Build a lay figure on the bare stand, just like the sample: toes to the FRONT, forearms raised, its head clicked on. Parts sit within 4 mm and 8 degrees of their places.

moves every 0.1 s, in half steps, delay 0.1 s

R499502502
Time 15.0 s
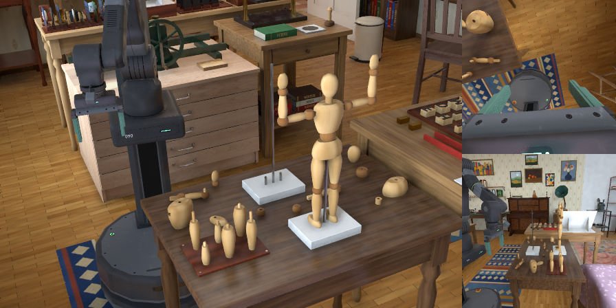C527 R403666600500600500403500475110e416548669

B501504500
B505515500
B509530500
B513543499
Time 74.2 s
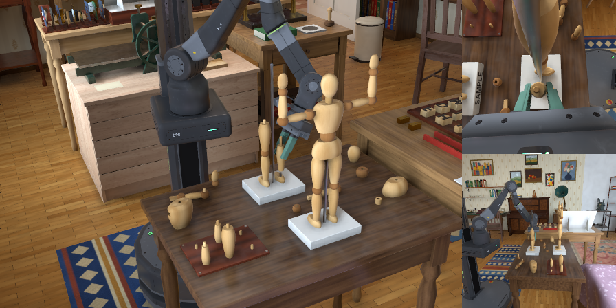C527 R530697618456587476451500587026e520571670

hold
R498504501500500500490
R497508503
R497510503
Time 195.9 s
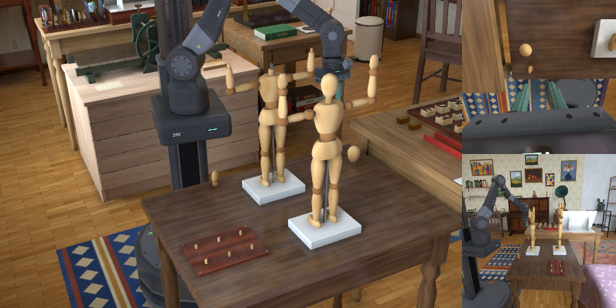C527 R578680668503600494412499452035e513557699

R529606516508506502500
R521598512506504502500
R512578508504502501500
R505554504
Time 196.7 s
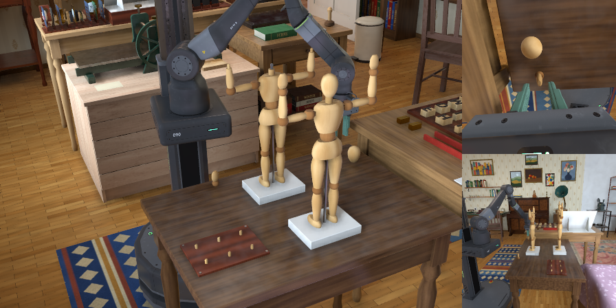C527 R585708672500600500411500455035e535576697

hold
R498508499
R496520499
R496532499
R498542499
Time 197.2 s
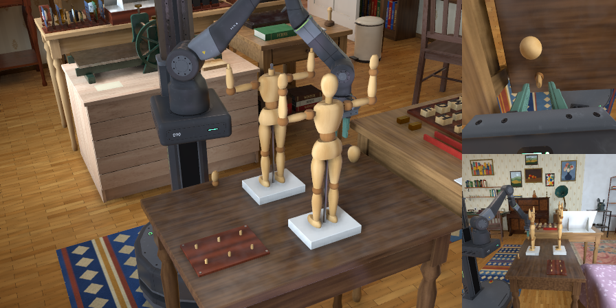C527 R585711672500600500411500455035e536577696

R500542500
R498534499
R498522499500498500474
hold
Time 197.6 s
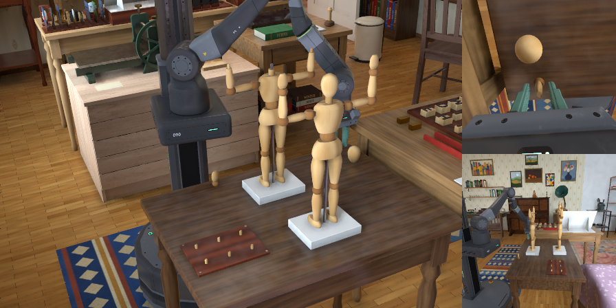C527 R585718671500600500411500455035e540582695

hold
hold
hold
hold
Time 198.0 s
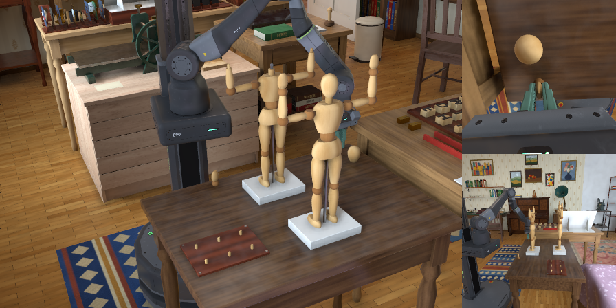C527 R585719671500600500411500454012e541583695

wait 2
R498492501
R498474501
R498452499501498498500
R497430497500494500500
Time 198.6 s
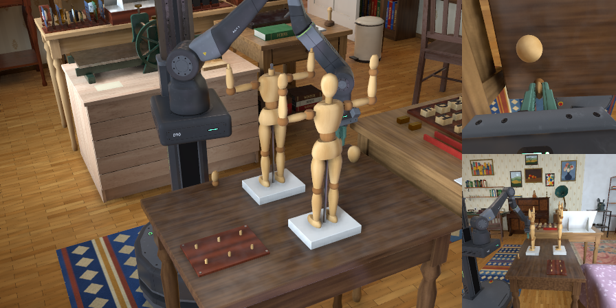C527 R585715671500600500411500454012e539581696

R493410494500488500500
R491394489500478500500
R485384485500470500500
R485382481500468500500
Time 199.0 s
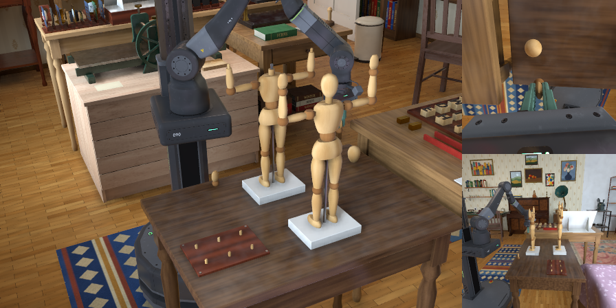C527 R583695670501600500418501443012e529570696

R485382479499466502500
R483384479499464502500
R484384477500464500500
R482384474500464500500
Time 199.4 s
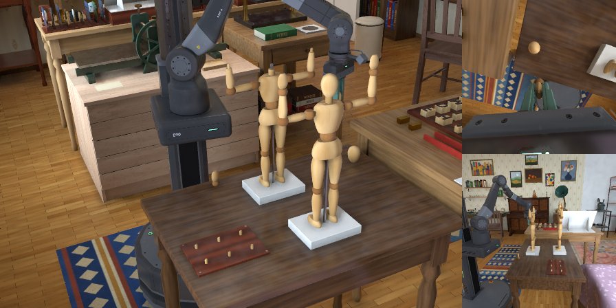C527 R580669665501600500435500424012e514558697

R481386472499462502500
R480386469499460502500
R478388467500460500500
R477388464500460500500
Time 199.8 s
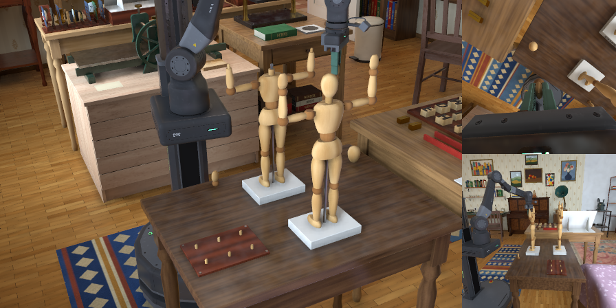C527 R577643659500600500460500408012e501551697

R476390460499460502500
R475392458499458502500
R470398452500456500500
R463402448500452500500
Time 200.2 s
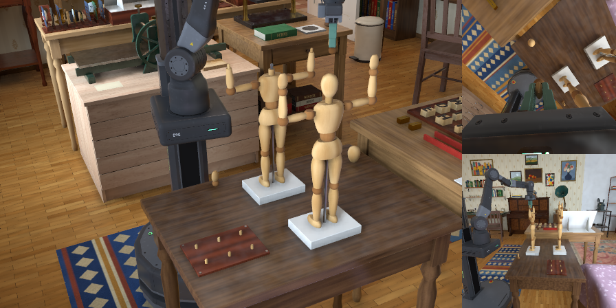C527 R572619650500600500490500401012e493547696

R456418442500452500500
R451440438500452500500
R446472439499456502500
R444506447499462502500
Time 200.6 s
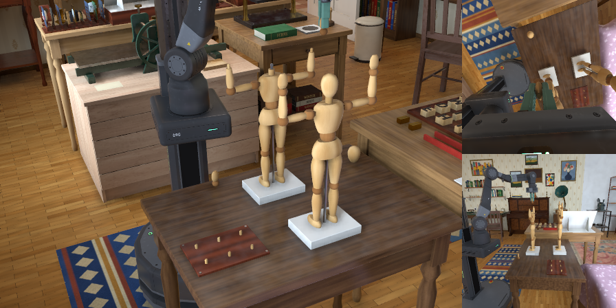C527 R562603637501600501525501403012e488546693

R455526460498472499500
R472532475498484499500
R484526489
R494514498
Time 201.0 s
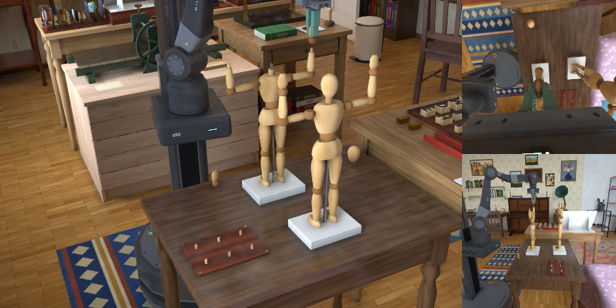C527 R554608630500600500542500409012e485546691

R498504501500500500500
hold
hold
R498504501500500500490
R497508503
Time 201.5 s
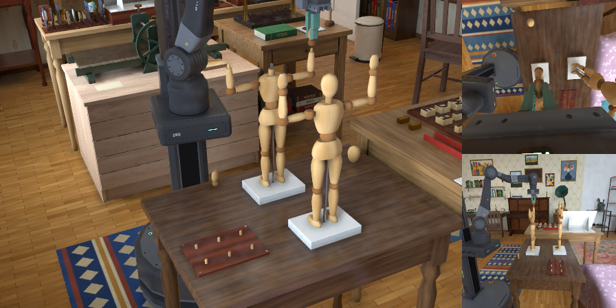C527 R554609629500600500542500409012e485546691

R497510503
R498510501
R498510499
R496510501
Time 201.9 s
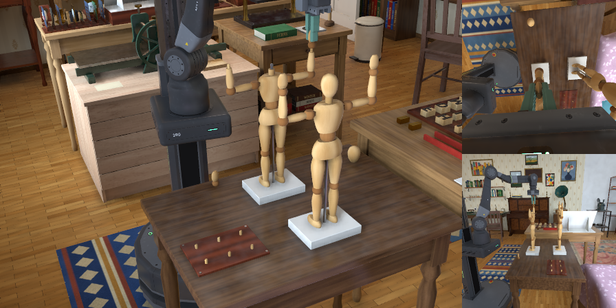C527 R554611630500600500542500409011e485546691

R496510501
R498510501
R498512501
R498512501
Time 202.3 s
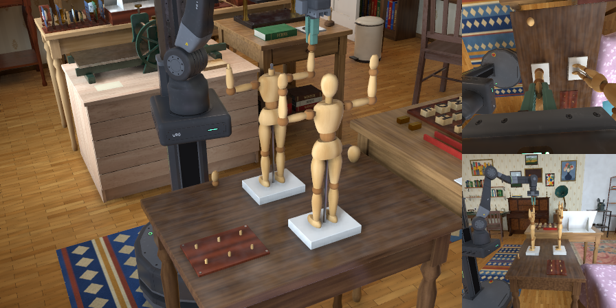C527 R554613630500600500542500409011e486546691

hold
hold
R496502501
hold
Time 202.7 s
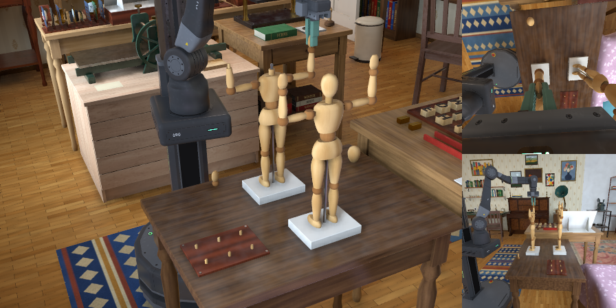C527 R554614630500600500542500409011e486546691

hold
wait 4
R498502501500502500514
hold
hold
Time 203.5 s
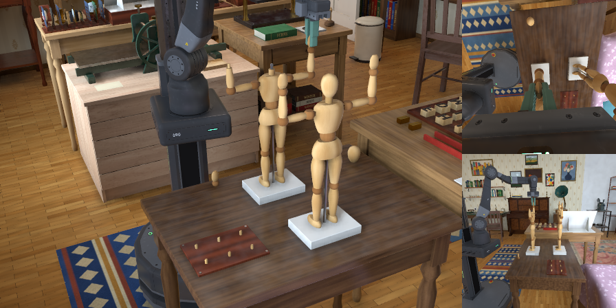C527 R554614630500600500542500409011e486546691

hold
hold
hold
R498490501
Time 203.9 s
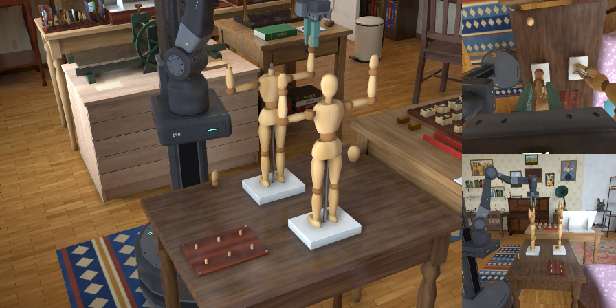C527 R554614630500600500541501409025e486546691

R498472501
R501456502
R509448505
R530458511501498498500
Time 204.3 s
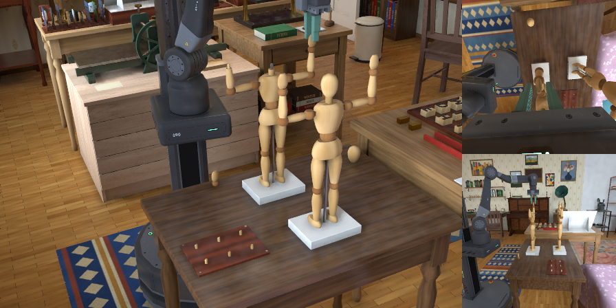C527 R554609630500600500541500409025e485546691

R559478519500496500500
R577512528500496500516
R583550536500496500500
R574582540501496498531
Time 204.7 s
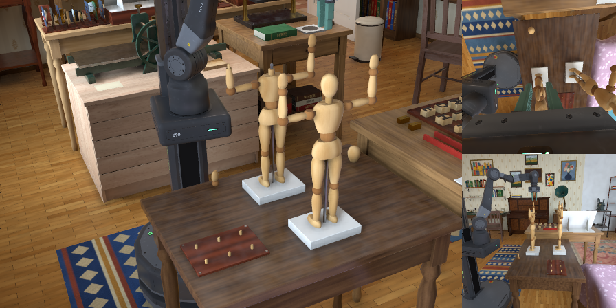C527 R566604634500600500543500410025e493548690

R559604540
R546614536499498498536
R536622533
R530624533500498500500
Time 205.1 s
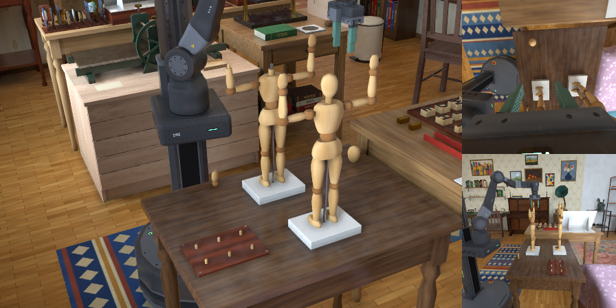C527 R580625641500600500545500411062e503552690

R528624533
R525626530501498498500
R522626527
R522626527501498498500
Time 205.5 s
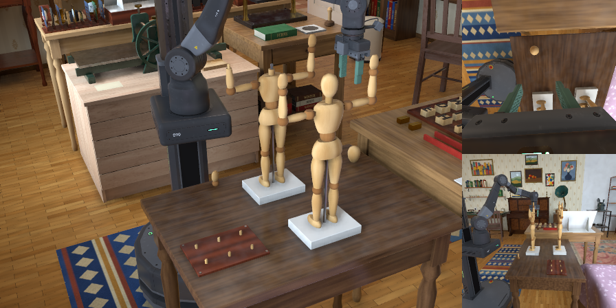C527 R587652648500600500546500411062e513558690

R522626527
R518628524500498500500
R516628523498496499500
R513624520
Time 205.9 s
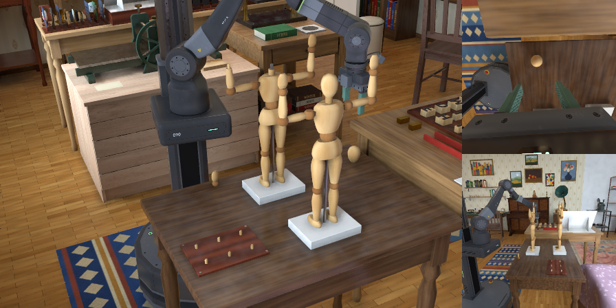C527 R592679654500600501547501412062e525568689

R510612515501498498500
R507590510
R502564507
R501538504
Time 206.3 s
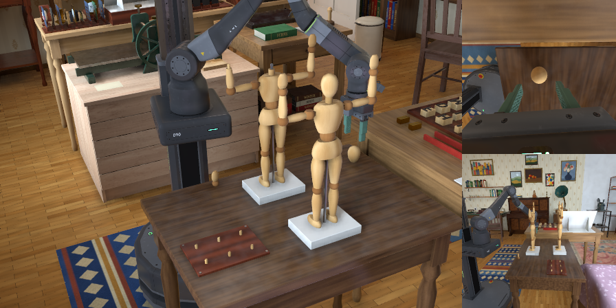C527 R594703657500600500549501413062e537580688

hold
hold
hold
hold
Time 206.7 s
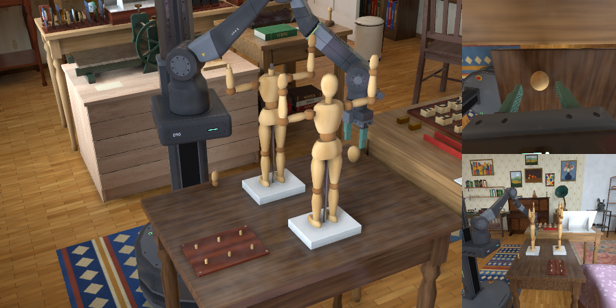C527 R595708657500600500549500413062e539583688

hold
hold
R498500499
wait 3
R498514499
R498528499
R498540499
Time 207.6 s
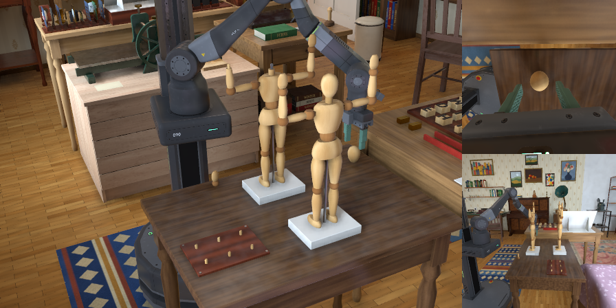C527 R595710657500600500549500413062e539583688

R498542499
R498538499
R498528501500500500474
R498516501
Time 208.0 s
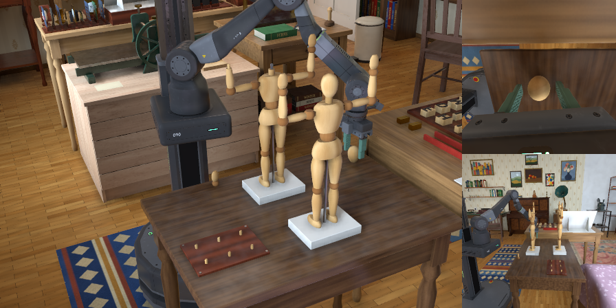C527 R595718657500600500549500413062e543589687

hold
hold
hold
hold
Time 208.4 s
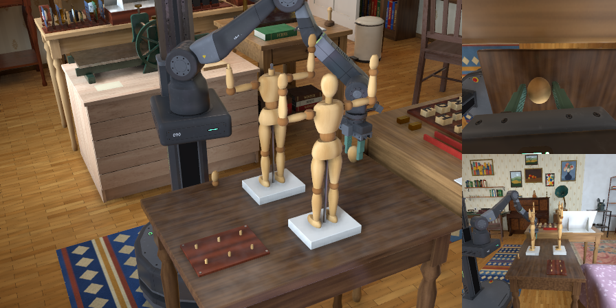C527 R595719657500600500549500413041e544590687

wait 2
R499496502
R499482502
R498464501
R489442501
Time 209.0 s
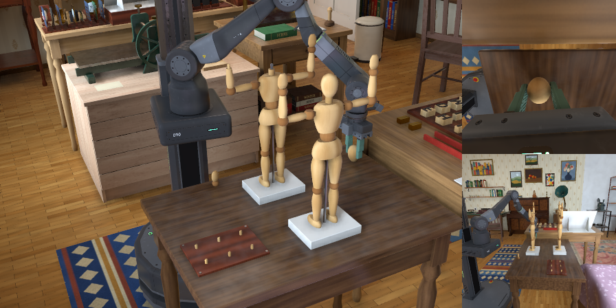C527 R595718657500600500549500413041e543589687

R482422505
R464406511
R450398515
R440396514
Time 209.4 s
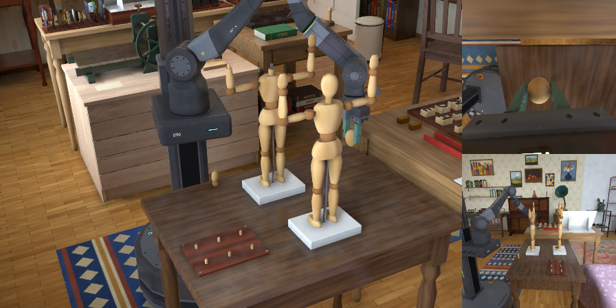C527 R591702658500600500549500413041e534577689

R439398512
R438398507
R437398503
R438396499
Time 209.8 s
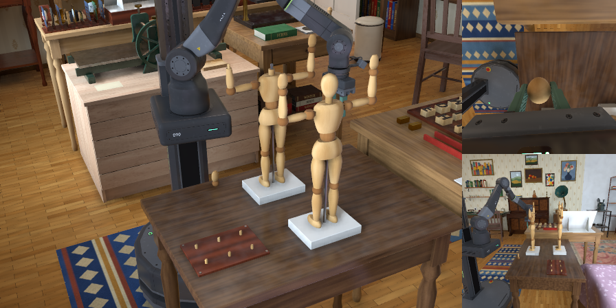C527 R578679661500600500549500413041e517560693

R441394494
R443392488
R447392483
R448392477
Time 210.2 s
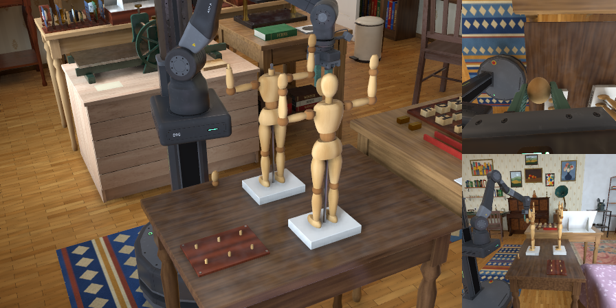C527 R566656659500600500549500413041e497549697

R450392471
R450394465
R449396461
R447400452
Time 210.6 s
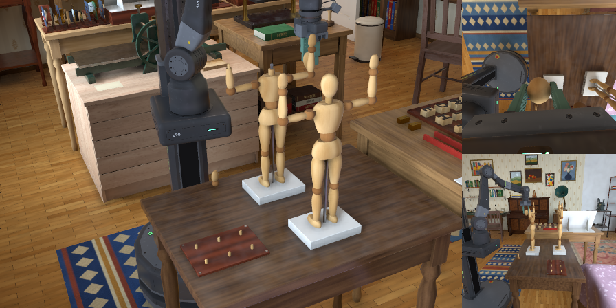C527 R555633654500600500549500413041e481543700

R445406445
R440420433
R434436423
R433464413
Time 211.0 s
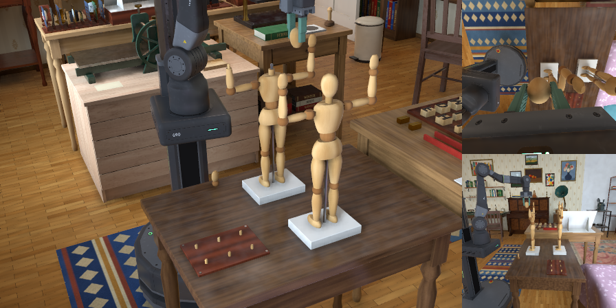C527 R543612642500600501549500413041e472541700

R432490408
R439516414
R450532428
R468538451
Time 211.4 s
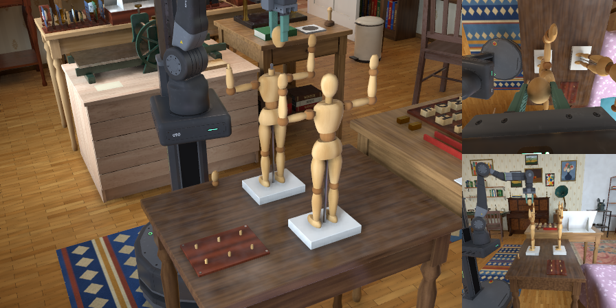C527 R529608623500600501549501413041e472542695

R483534472
R493520490
hold
R498502501498500499500
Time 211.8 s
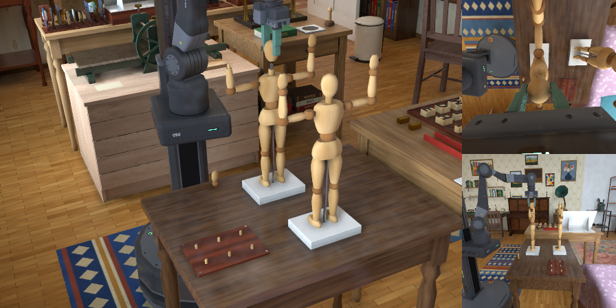C527 R525615616500600501549501413041e473543691

hold
hold
R499502502500500500490
R499506502
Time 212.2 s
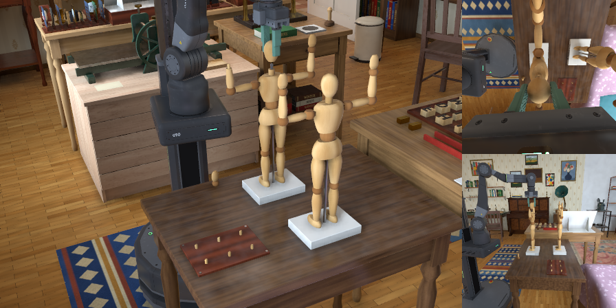C527 R525615616500600500549500413041e473543691

R499510502
R499512502
R498512501
R498512501
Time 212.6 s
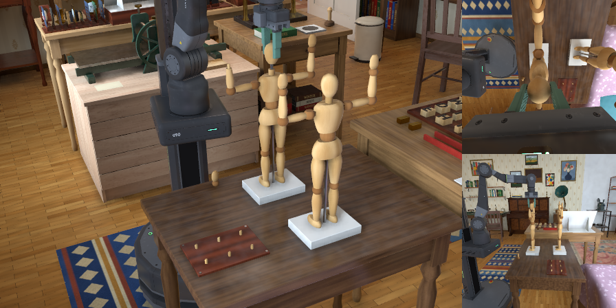C527 R525617616500600500549500413040e473543691

R498512501
R499514502
R500514500
R500516500
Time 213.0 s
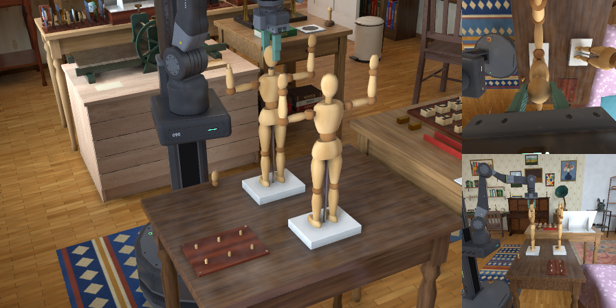C527 R525618616500600500549500413040e473543691

R500516500
R500520500
R500522500
R500516500
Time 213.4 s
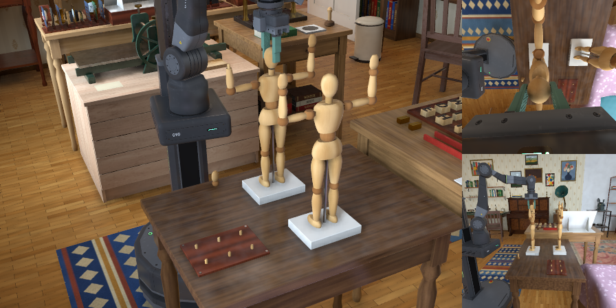C527 R525620616500600500549500413040e474543691

R500504500
R500500500
R500496500
hold
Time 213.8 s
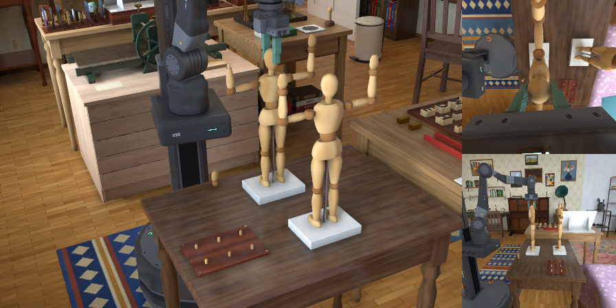C527 R525620616500600500549500413040e474543691

hold
R499498502501500498514
hold
R499482502
R498464501
